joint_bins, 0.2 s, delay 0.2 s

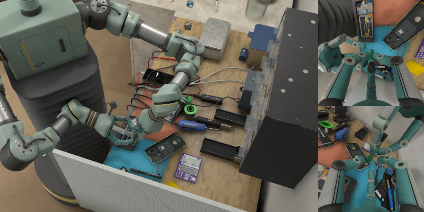R joints 74 2 -126 121 9 -91 -136, 396 168 128, 63 69 -34, 74 -67 0, 36, tips 0 -26 146, 23 13 147, -22 12 146. L joints 65 47 -66 108 134 -117 -11, 418 199 157, -23 -25 -94, 28 91 -31, 7, tips 0 14 146, 10 -5 147, -8 -3 146. Torso joints 377. Base. Camera 1015 -79 1259, -50 29 -82, 48 87 1

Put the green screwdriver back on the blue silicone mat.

128 128 128 128 128 128 128 64 128 128 128 128 128 128 128 128 128 128 128 128 128 128 128 128 31 128 128 128 128 128 128 128 128 128 128 128 128 128
